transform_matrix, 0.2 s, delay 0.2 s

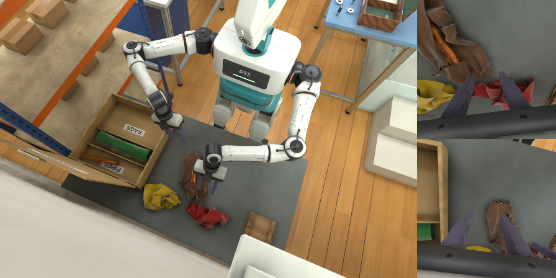R 450 -181 943, 7 25 -97, -6 97 24, 60. L 591 34 873, 34 2 -94, -15 99 -3, 55. Base. Camera 798 172 1983, -36 -20 -91, -44 90 -2
right matrix: -0.995 -0.063 0.072 0.450 -0.044 0.968 0.248 -0.181 -0.085 0.244 -0.966 0.943; gripper: 0.060
left matrix: -0.928 -0.146 0.342 0.591 -0.148 0.989 0.022 0.034 -0.342 -0.030 -0.939 0.873; gripper: 0.055
base: 0.000 0.000 0.000

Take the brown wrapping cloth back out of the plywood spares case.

right matrix: -0.995 -0.063 0.072 0.450 -0.044 0.968 0.248 -0.181 -0.086 0.243 -0.966 0.943
left matrix: -0.928 -0.146 0.343 0.601 -0.147 0.989 0.021 0.036 -0.342 -0.031 -0.939 0.845; gripper: 0.050
